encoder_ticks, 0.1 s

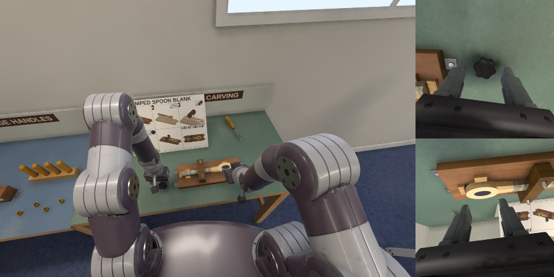R joints -15 -19 69 115 0 -24 -1, 381 -101 117, 59 16 -79, -27 96 0, 48. L joints 6 35 16 123 1 6 -6, 356 218 35, -1 0 -100, 0 100 0, 60. Torso joints 720. Base. Head 0 50. Camera 19 1 771, 64 0 -77, 0 -100 0
1872,1834,2837,3359,2052,1775,2042,48,2113,2447,2231,3451,2055,2114,1978,60,720,0,0,2048,2048,2616

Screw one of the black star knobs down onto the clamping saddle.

1872,1834,2838,3359,2052,1775,2042,48,2113,2477,2243,3433,2060,2089,1972,60,720,0,0,2048,2046,2616
